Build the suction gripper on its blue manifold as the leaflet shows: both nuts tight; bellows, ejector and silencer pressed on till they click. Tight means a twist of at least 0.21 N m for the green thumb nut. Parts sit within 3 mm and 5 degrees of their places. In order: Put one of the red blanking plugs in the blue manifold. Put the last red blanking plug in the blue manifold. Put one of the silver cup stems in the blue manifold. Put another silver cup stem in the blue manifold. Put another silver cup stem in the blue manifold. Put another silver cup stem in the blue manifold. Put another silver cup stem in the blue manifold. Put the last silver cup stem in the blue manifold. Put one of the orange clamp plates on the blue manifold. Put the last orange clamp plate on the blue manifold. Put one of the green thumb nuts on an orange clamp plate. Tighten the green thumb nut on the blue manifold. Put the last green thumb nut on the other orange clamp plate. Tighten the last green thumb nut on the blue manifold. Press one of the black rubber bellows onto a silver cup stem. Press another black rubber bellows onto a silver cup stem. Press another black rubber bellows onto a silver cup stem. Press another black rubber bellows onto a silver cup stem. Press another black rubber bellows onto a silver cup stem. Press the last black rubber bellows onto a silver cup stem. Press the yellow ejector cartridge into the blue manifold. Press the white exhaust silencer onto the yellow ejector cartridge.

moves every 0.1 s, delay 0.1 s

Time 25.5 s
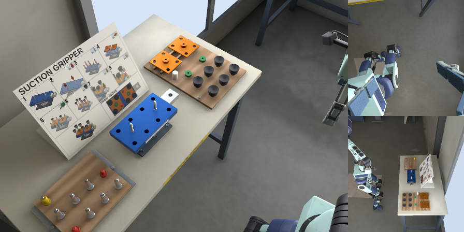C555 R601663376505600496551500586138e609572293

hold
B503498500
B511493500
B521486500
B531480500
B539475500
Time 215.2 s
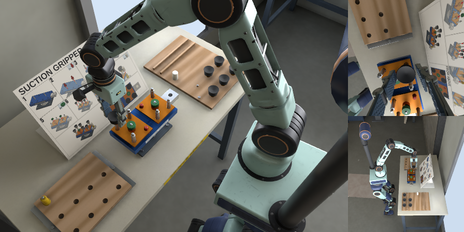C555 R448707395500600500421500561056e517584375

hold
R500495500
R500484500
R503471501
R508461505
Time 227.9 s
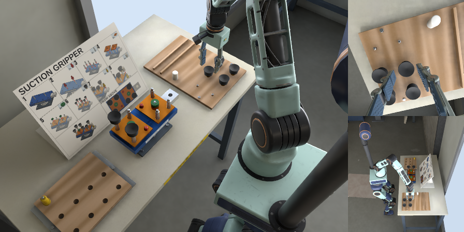C555 R532730476500600500422500563056e543596415

R499510500
R499520500
R500521500
R500515501
R500508500
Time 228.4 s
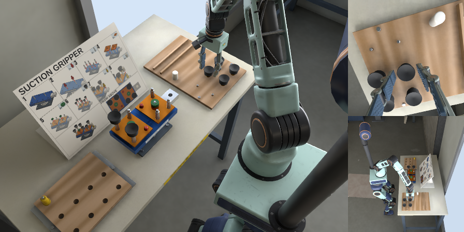C555 R532737476500600500422500563056e542600419

hold
hold
hold
R500500500500500500460
R500500500500500500460
R500500500500500500460
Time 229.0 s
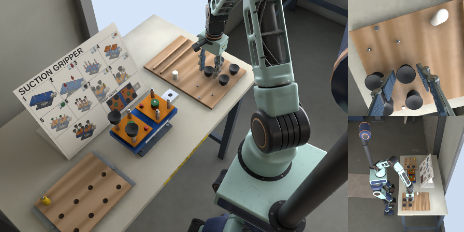C555 R532739476500600500422500563056e542601419

R500500500500500500460
R500500500500500500490
R500500500500500500490
R500496500500500500490
R500490500
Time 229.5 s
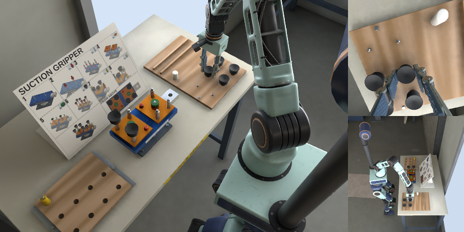C555 R532739476500600500422500563040e543600419

R497480497
R493471493
R484467486
R475469477
R468473471e487480470
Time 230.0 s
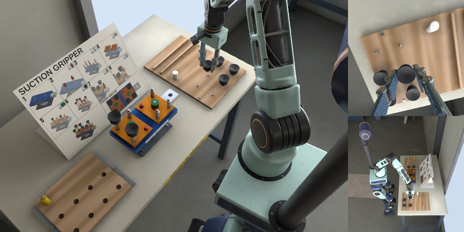C555 R527725471500600501422500563040e541591408

R466476469e487483471
R466479468e490485472
R465480467
R464481467
R464482468
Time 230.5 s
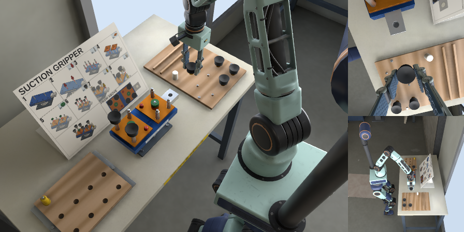C555 R509712454500600501422500563040e536582392

R465484468
R464485467
R463485467
R464486467
R463487467
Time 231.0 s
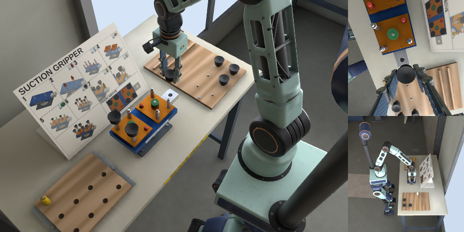C555 R489704435501600501422500563040e534578381

R462488466
R462491466
R462493466
R463498466
R464503467
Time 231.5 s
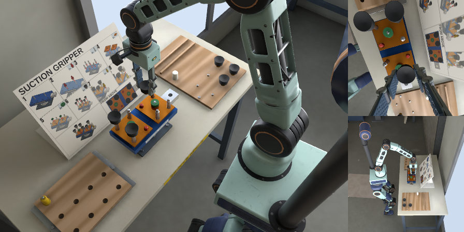C555 R468698416501600501422500563040e528579375

R471509474
R483514484
R493512494
R498506498
hold
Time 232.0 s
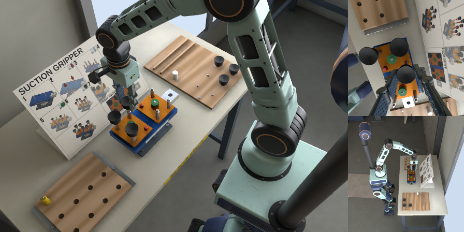C555 R458703407501600500422500563040e522581375

hold
hold
R500501501
R499503501
R499504501
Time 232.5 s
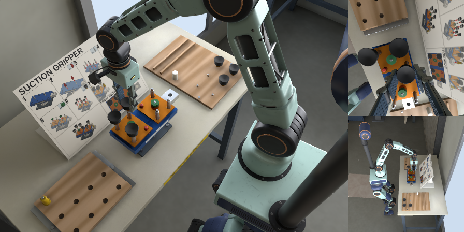C555 R458704407500600500422500563040e522582375

R500505500
R500505500
R500505500
R500505500
R500505500
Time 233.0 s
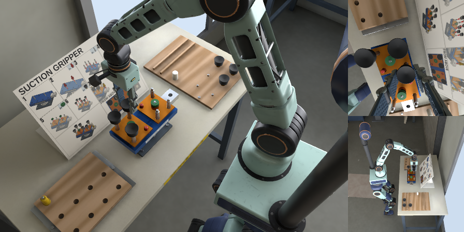C555 R458707407500600500422500563040e521582376

R500505500
R500507500
R500509500
R499500500
hold
